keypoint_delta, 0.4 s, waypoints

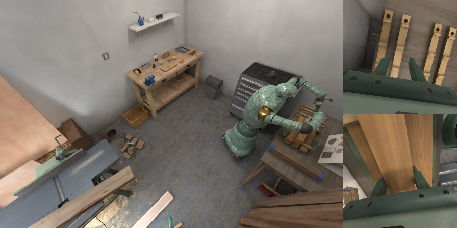R 1287 1295 817, 0 100 1, -69 -1 72, 55. L 1639 1338 1117, 26 93 -27, -73 0 -68, 46. Base. Camera 2236, -6 75 66, 100 8 0

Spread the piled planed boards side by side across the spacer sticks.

R507523492494500507509501492 L500500500 B500500500
